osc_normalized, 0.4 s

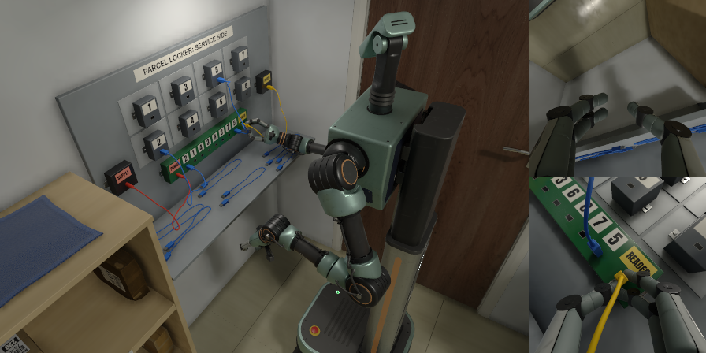R 699 -221 972, 87 38 32, -3 -61 80, 0, tips 0 -3 139, 12 15 147, -12 0 141. L 365 231 803, 56 -11 -82, 47 86 20, 26, tips 0 22 145, 12 -22 147, -12 -21 146. Base. Camera -227 922 1849, 47 -63 -62, -83 -56 -5

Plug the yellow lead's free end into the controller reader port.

[-0.052, -0.015, 0.005, -0.003, -0.010, 0.006, 1.00, 0.000, -0.148, 0.088, 0.000, 0.196, 0.097, 0.000, 0.091, 0.048, 0.005, 0.001, -0.003, 0.000, 0.000, 0.000, 0.58, 0.000, 0.000, 0.000, 0.000, 0.000, 0.000, 0.000, 0.000, 0.000, 0.002, -0.001, 0.001]
